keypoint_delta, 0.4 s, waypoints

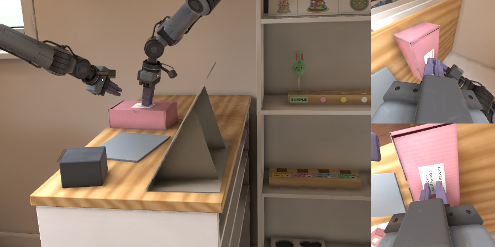R -163 446 1852, -20 98 9, 29 -3 96, 17. L -268 393 1817, 49 57 66, 34 -82 46, 6. Base. Camera 534, -1 28 96, 100 5 0

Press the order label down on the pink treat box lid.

R465501512550506485550506485 L462437514489532484481533474 B500500500
